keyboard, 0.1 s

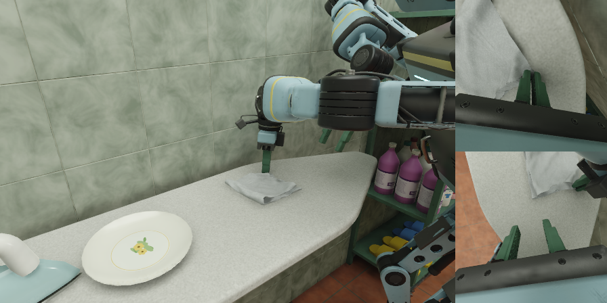R 257 280 683, -39 92 -11, -56 -14 82, 40. L 102 391 769, -7 99 -10, 26 12 96, 5. Camera 1287, -1 40 92, 100 3 0

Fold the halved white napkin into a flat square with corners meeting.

L> d1 r6 w1 i1 e2 z9
